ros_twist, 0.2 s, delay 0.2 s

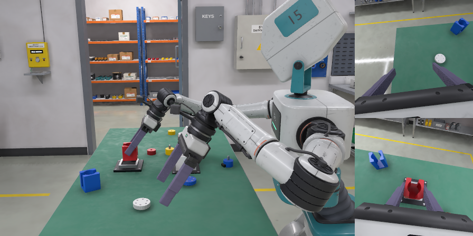R 696 -78 79, 59 12 -80, 19 -98 0, 56. L 472 353 130, 52 13 -84, 25 -97 0, 128. Base. Camera 310 1148 521, 15 -96 -24, -99 -15 -2

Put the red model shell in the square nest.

right_twist: {linear: {x: 0.000, y: 0.001, z: -0.011}, angular: {x: 0.00, y: 0.00, z: 0.00}}
right_gripper: {position: 0.044}
left_twist: {linear: {x: 0.000, y: 0.000, z: 0.000}, angular: {x: 0.00, y: 0.00, z: 0.00}}
left_gripper: {position: 0.128}
cmd_vel: {linear: {x: 0.000, y: 0.000}, angular: {z: 0.00}}
